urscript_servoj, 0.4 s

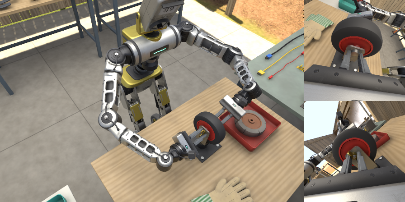R joints 65 37 -64 61 -22 72 -61, 548 -102 150, -3 100 0, 86 3 -51, 17. L joints 80 25 -71 68 -58 67 -49, 545 -10 149, -5 -83 -56, -99 -3 14, 23. Torso joints 369. Base. Camera 777 -563 918, -50 40 -77, 59 81 3
servoj([1.1290, 0.6523, -1.1173, 1.0689, -0.3835, 1.2623, -1.0611]) # right
rq_move(215) # right
servoj([1.3928, 0.4332, -1.2317, 1.1812, -1.0164, 1.1726, -0.8622]) # left
rq_move(202) # left
set_torso([0.369])
set_base([0.000, 0.000, 0.0000])

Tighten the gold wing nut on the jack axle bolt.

servoj([1.1338, 0.6528, -1.1290, 1.0658, -0.3702, 1.2631, -0.9916]) # right
rq_move(254) # right
servoj([1.3921, 0.4345, -1.2318, 1.1902, -1.0212, 1.1618, -0.8642]) # left
rq_move(255) # left
